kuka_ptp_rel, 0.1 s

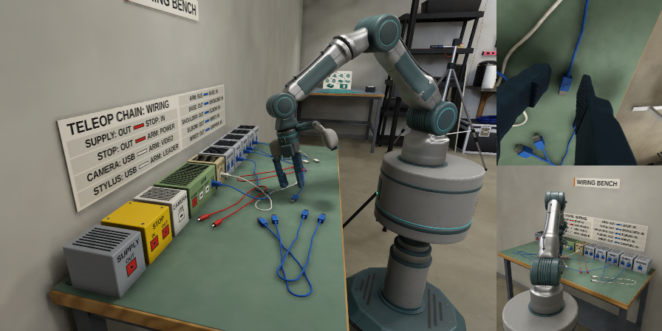R joints -49 42 86 11 64 -55, 373 459 873, -27 -4 -96, -95 -13 27, 37. Torso joints 117. Base. Camera 91 1285 1239, 46 -82 -34, -87 -49 0

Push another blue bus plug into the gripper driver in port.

PTP_REL {A1 -0.19, A2 0.49, A3 -0.09, A4 0.22, A5 -0.46, A6 0.50}
